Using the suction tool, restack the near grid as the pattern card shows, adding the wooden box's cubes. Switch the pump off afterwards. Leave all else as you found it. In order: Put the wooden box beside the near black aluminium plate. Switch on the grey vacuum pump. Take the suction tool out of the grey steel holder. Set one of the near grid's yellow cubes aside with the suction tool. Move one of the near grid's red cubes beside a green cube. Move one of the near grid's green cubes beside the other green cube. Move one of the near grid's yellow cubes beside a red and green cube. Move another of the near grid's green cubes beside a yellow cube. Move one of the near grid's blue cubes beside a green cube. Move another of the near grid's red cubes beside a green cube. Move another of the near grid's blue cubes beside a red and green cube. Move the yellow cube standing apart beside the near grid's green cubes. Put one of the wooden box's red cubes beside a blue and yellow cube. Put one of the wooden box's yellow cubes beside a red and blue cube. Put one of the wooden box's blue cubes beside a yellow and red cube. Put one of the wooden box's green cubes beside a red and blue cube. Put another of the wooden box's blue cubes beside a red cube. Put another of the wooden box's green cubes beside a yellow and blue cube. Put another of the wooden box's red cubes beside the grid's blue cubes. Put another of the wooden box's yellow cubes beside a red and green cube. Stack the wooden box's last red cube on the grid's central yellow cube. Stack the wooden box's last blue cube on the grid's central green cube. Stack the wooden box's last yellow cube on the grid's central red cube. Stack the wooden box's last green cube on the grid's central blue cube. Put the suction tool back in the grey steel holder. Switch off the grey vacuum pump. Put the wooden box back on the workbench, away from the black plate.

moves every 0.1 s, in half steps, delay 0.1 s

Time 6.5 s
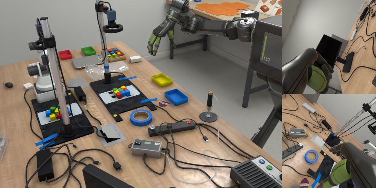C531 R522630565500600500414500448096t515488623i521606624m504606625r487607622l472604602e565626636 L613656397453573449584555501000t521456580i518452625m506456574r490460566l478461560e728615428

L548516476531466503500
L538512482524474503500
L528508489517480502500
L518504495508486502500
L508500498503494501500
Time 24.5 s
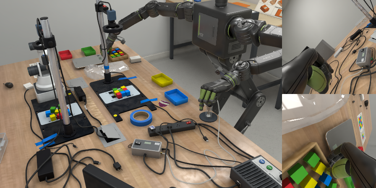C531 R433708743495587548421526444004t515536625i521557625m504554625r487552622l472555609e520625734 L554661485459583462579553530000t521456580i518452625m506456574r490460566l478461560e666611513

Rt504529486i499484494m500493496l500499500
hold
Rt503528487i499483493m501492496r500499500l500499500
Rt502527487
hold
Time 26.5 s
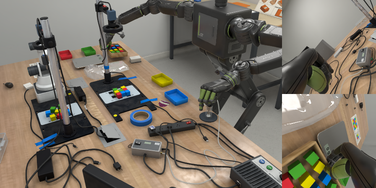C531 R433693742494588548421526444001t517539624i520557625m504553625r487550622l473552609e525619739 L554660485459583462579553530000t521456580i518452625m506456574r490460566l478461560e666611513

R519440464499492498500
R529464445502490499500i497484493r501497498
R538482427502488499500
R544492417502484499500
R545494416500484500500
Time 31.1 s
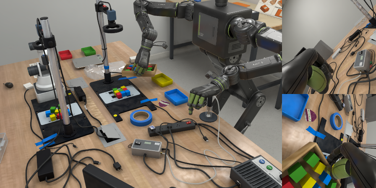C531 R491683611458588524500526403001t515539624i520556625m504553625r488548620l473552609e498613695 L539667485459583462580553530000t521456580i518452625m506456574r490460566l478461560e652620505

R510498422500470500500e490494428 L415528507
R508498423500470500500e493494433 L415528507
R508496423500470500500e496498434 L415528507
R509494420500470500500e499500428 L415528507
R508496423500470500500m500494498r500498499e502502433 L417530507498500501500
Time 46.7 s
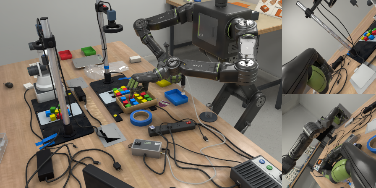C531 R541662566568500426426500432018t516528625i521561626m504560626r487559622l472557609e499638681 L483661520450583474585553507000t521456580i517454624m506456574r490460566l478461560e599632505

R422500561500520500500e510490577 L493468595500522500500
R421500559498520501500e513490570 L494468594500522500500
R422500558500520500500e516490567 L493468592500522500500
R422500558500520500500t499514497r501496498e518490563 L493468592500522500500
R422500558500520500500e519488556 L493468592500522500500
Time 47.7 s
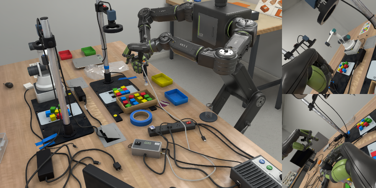C531 R492663600532500405405500468018t516528625i521561626m504560626r487559622l472557609e508631719 L478644575445583497580552471000t521456580i517454624m506456574r490460566l478461560e576624515

R423512556500520500500e514498522 L485500590501512502500
R427516554500520500500e511500517 L484510588500508500500
R433516548500518500500e508502511 L482518587500504500500
R444514540500516500500e503500505 L480528584
R457510530500514500500 L481526579
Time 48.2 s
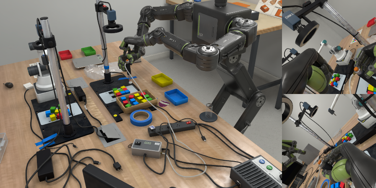C531 R471668614515500401401500485018t516528625i521561626m504560626r487559622l472557609e511630723 L472647600445583502578552465000t521456580i517454624m506456574r490460566l478461560e561627530

R472506520500508500500 L485522565
R486502512500506500500 L490516549e475510541
R497498504 L495512532
L498504517
hold
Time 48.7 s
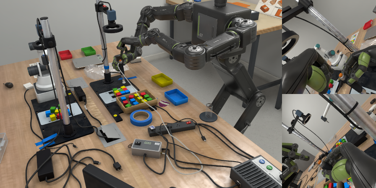C531 R465669619509499400400500491018t516528625i521561626m504560626r487559622l472557609e512631724 L468653614445583502578552465000t521456580i517454624m506456574r490460566l478461560e555630539

hold
hold
hold
Rt498514496
R504498495 L504498498
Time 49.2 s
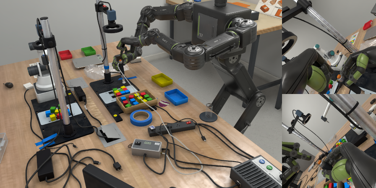C531 R465669619509500400400500491018t516528625i521561626m504560626r487559622l472557609e512631724 L468653615445583502578552465000t521456580i517454624m506456574r490460566l478461560e555631540

hold
R504496498
hold
hold
R501512502497500506500 L497526499501502502500
R500528504495500512500 L494550501
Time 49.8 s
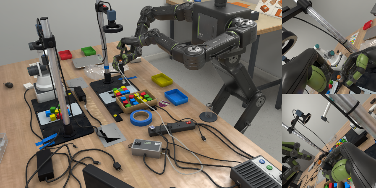C531 R465669618509500400400500491018t515528625i521561626m504560626r487559622l472557609e512631723 L468653615445583502578552465000t521456580i517454624m506456574r490460566l478461560e555631540

R501532502 L496548500
R503524501 L500528500
R504514500 L504516500
R504506500 L504508500
R504496498 L504496500
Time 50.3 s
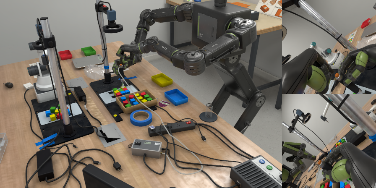C531 R465676619509498400401495491018t516528625i521561626m504560626r487559622l472557609e510635720 L467664615444583503577553464000t521456580i517454624m506456574r490460566l478461560e556639541

R502486499 L504484498
R502472499 L502472499
R503462501 L502462499e493472499
R510460506500502500500 L509460504e493470499
R518462513500504500500 L517464511e493478504
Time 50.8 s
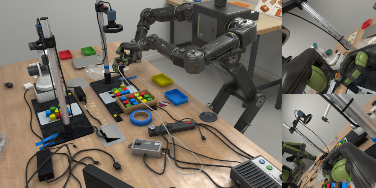C531 R465671619508498400400495492018t515528625i521561626m504560626r487559622l472557609e512632724 L467658615444583503577553464000t521456580i517454624m506456574r490460566l478461560e555634541

R534478525500510500500 L532480526e495494507
R543494533500516500500 L541496534e495506512
R539504529500514500500 L537504530
R526506518499508503500 L525504516
R513504507498504501500 L512504505
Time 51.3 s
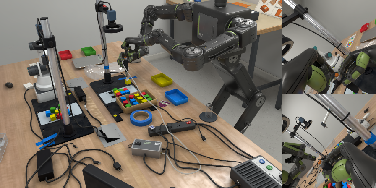C531 R473668626498498400400495502018t515528625i521561626m504560626r487559622l472557609e518631731 L475655622444583503577553464000t521456580i517454624m506456574r490460566l478461560e554634543

hold
hold
R502496499
hold
R502498499 L503498501
R502500499503500501500 L503502501
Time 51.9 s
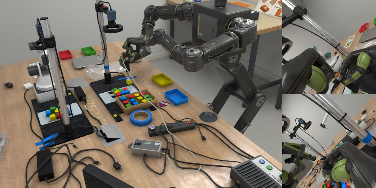C531 R474669627497498400400495503018t515528625i521561626m504560626r487559622l472557609e518632731 L475656623444583503577553464000t521456580i517454624m506456574r490460566l478461560e554635543

R502508499 L502514499500498500500
R502518499 L502526499
R504526498 L503534501
R504526498 L503534501
R504518498 L504528500
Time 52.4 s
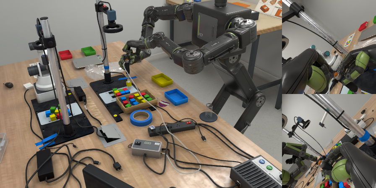C531 R473674627497499400400495503018t515528625i521561626m504560626r487559622l472557609e517634729 L475663623444583502577553465000t521456580i517454624m506456574r490460566l478461560e555640544

R504510498 L504518498
L504510498
L504510498e500502500
Re496496497 L504508498
Li500498501
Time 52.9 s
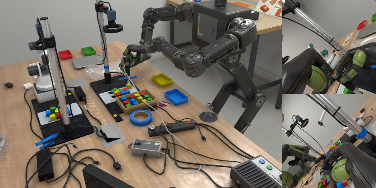C531 R473676626497499400400495503018t515528625i521561626m504560626r487559622l472557609e516635728 L475668623444583502577553465000t521456580i517453624m506456574r490460566l478461560e555642544

R502492499 L502496499
R503486501 L502490499
R503480501 L502484499
R504476498 L503480501
R504470498 L502468499
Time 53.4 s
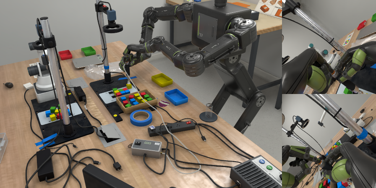C531 R473674627497499400400495503018t515528625i521561626m504560626r487559622l472557609e517633729 L475665623444583502577553465000t521456580i517452625m506456574r490460566l478461560e555640544

R502468499 L502456499i499500500
R498474488 L498456488
R492486468 L490466469e505472477
R483494452 L482480451e512480471
R481500444 L480492443e517490468
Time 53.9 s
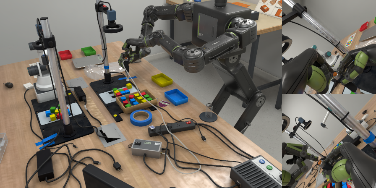C531 R472668624497499400400495503018t515528625i521561626m504560626r487559622l472557609e516632729 L474657620444583502577553465000t521456580i517452625m506456574r490460566l478461560e555635541

R485502451 L485498451e515494474
R490500469 L490498469e509494484
R496496484 L496498484
hold
hold
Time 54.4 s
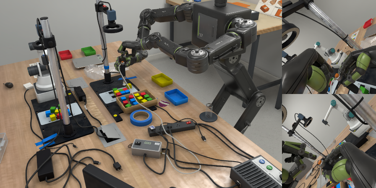C531 R468669613497499400400495503018t515528625i521561626m504560626r487559622l472557609e510635720 L469656609444583502577553465000t521456580i517452625m506456574r490460566l478461560e558633535

hold
hold
R504514498499500498500 L503514496
R504530498 L504528495
R504532498 L505530497
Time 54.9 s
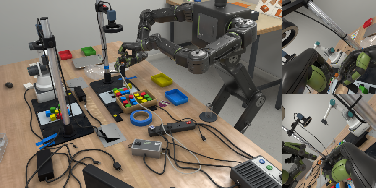C531 R468673613497498400400496503018t515528625i521561626m504560626r487559622l472557609e510636719 L469659609444583502577553465000t521456580i517452625m506456574r490460566l478461560e559635535

R502524499e495510487 L504524498
R503516501e494502489 L503516501
R504506498 L503508501
R504496498 L504496498
R503486501502500499500 L504484498
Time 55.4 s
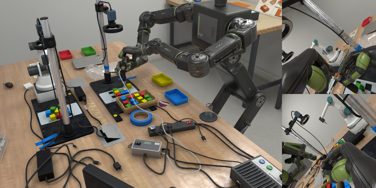C531 R468676613497498400400496503018t515528625i521561626m504560626r487559622l472557609e509638717 L470664609444583502577553465000t521456580i517452625m506456574r490460566l478461560e559638536

R503472501 L502472499
R503462501 L503464501
R501462506500502500500 L502462508e490470503
R500468513500506500500 L500468513
R502484520500506500500 L499486519
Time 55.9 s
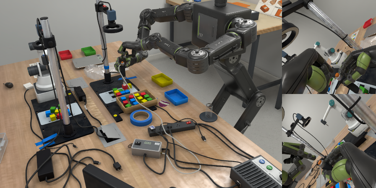C531 R468669614495499400400497505018t515528625i521561626m504560626r487559622l472557609e511634721 L469656610444583502577553465000t521456580i517452625m506456574r490460566l478461560e557632536

R500498521499506503500 L500498521
R502502512 L502502512
R502498504500502500500
hold
hold
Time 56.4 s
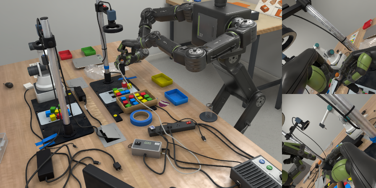C531 R467669617492499400400496508018t515528625i521561626m504560626r487559622l472557609e512634723 L469656613444583502577553465000t521456580i517452625m506456574r490460566l478461560e556633538

R504498498t499515496m500494497r501498499
hold
hold
Rr500499500
hold
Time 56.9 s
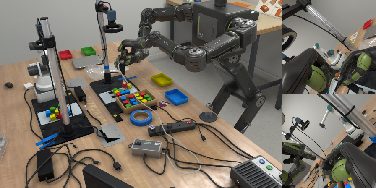C531 R467669617492498400400496508018t515528625i521561626m504560625r488559622l472557609e512634723 L469656613444583502577553465000t521456580i517452625m506456574r490460566l478461560e556633538

hold
hold
R502500499 L503500501
R502504499 L502506499
R504512498 L502520499
R504520498 L504532498
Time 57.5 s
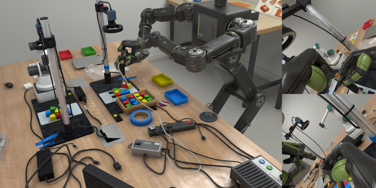C531 R467670617492499400400496508018t515528625i521561626m504560625r488560622l472557609e512635722 L469657613444583502577553465000t521456580i517452625m506456574r490460566l478461560e556635539

R504524498 L504534500
R504524500 L504532500
R504516500 L504524500
R502506499 L503514501
L502510499
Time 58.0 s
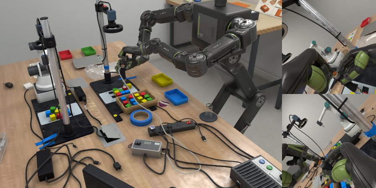C531 R467676617492498400400496508018t515528625i521561626m504560625r488560622l472557609e511638721 L469665613444583502577553465000t521456580i517452625m506456574r490460566l478461560e557640539

L504510498
L504506498
Li500501500
R502490499 L502494499
R502484499 L502486499
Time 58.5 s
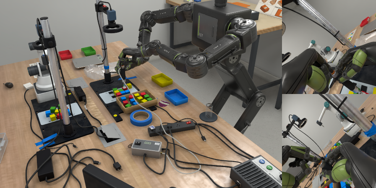C531 R467676617492499400400496508018t515528625i521561626m504560625r488560622l472557609e511638720 L469668613444583502577553465000t521456580i517451625m506456574r490460566l478461560e558641540

R503476501e497486504 L502480499e496482497
R503474501t501515496r500497499 L504476498e495480498
R502470499 L504464498i500501500e495474496
R500468496 L500454496
R489478481500498500500 L490460482
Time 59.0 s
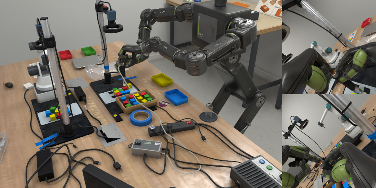C531 R467670617492498400400496509018t516528625i521561626m504560625r488559622l472557609e511634722 L469660613444583502577553465000t521456580i517452625m506456574r490460566l478461560e556635539

R479492466 L478472469
R476498465500498500500 L476486465
R484500475 L483494473
R494498489 L493498488499500503500
Li500499501
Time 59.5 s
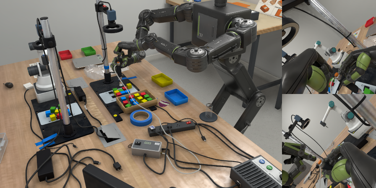C531 R462669610493498400400496507018t516528625i521561626m504560625r488559622l472557609e508635717 L464656607444583502577553465000t521456580i517454624m506456574r490460566l478461560e557632536

hold
hold
L504498498
R503498496 Li500501500
R503508496501500502500 L504506498i500499500
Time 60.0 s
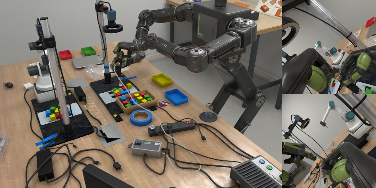C531 R462669610493498400400496507018t516528625i521561626m504560625r488559622l472557609e508635716 L464656607443582502577554465000t521456580i517452624m506456574r490460566l478461560e557632536

R502524499500500504500 L504522498502502499500
R503530501 L503530496
R504526498 L504526498i499498501
R504520498 L504520498i499498501e499506503
R504512500 L502512499e497500504
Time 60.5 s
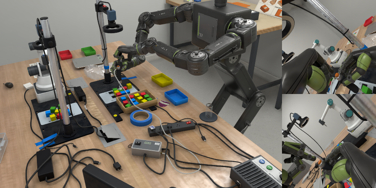C531 R462676610493498400400494507018t516528625i521561626m504560625r488559622l472557609e508639714 L464663606444583503577553464000t521456580i517453624m506456574r490460566l478461560e558636536

R502500499t499515496i499493497m500495498 L502502499e497500504
R502492499 L504490500e498496501
R502480499 L504478500e497488499
R502466499 L502466499
R502460504e500476512 L502460504
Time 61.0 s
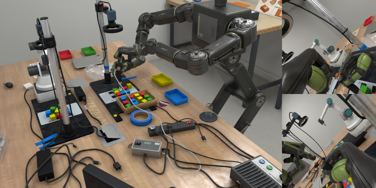C531 R462674610493498400400495507018t516528625i520561625m503560625r488559622l472557609e508638715 L464661606444583503577553464000t521456580i517453624m506456574r490460566l478461560e558634536

R500460513 L500462512499500498500
R496470527501502502500 L495472528
R489488547500506500500 L489488547
R488502550500506500500 L490502549
R494506535498504501500 L494506535
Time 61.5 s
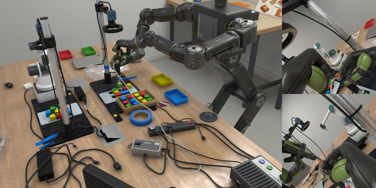C531 R460668618490499400401495510018t516528625i520561625m503560625r488559622l472557609e511633722 L461655614445583503577552464000t521456580i517453624m506456574r490460566l478461560e553631543

R498504517 L498502517
hold
L504498498
hold
hold
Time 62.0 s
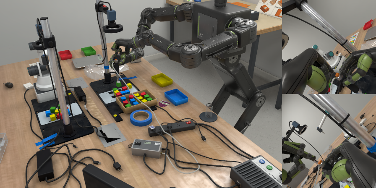C531 R459669621489498401401494511018t515528625i520561625m503560625r488559622l472557609e512634723 L460656618445583503577553464000t521456580i517453624m506456574r490460566l478461560e552632546

hold
Rt498515496i500494498
hold
hold
hold
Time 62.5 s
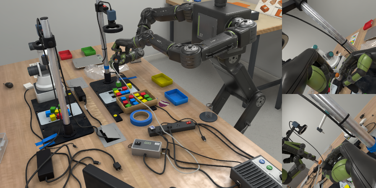C531 R459669622489498401401494511018t515528625i521561625m503560625r488559622l472557609e512634723 L460656618445583503577553464000t521456580i517453624m506456574r490460566l478461560e552632546

R502498499502500499500 L502502499501498502500
R502500499504498500500 L501508502
R503510501 L501520502
R502522499500500500500 L502530499
R502526495 L502534495e504518503
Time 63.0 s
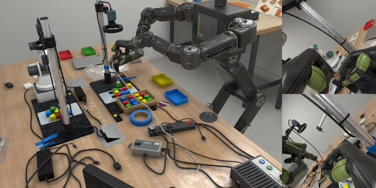C531 R459671622490500400401494510018t515528625i521561625m503560625r488559622l472557609e512634722 L460659618444583502577553465000t521456580i517453624m506456574r490460566l478461560e552635547

R500522491 L502532492e504516500
R502514492 L502522492e503514501
R504506498 L503514496e503510501
L503510501
L503508501
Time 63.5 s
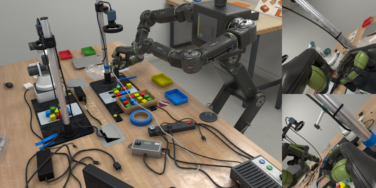C531 R458676621490500401401495510018t515528625i521561625m503560625r488559622l472557609e511637720 L460667617444583502577553465000t521456580i517453624m506456574r490460566l478461560e553639546

L504506500
L504502498
R502490499 L504494498i500499500
R502484499 L502488499
R502478499 L502480499i500498501
